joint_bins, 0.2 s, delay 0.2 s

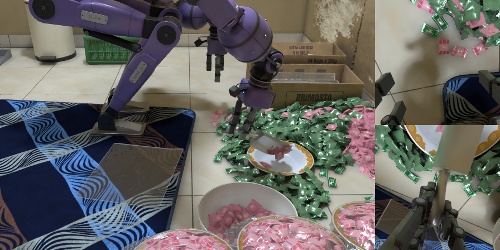R joints 54 73 -50 89 70 -60 18, 448 -378 157, -24 2 -97, 21 -98 -7, 19. L joints 33 19 -21 110 6 -90 33, 400 100 165, 0 0 -100, 0 -100 0, 128. Torso joints 19. Camera 276 -1444 745, 0 88 -47, 100 0 0

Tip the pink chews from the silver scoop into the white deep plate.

128 128 128 128 128 128 128 0 128 128 128 128 128 128 128 255 128
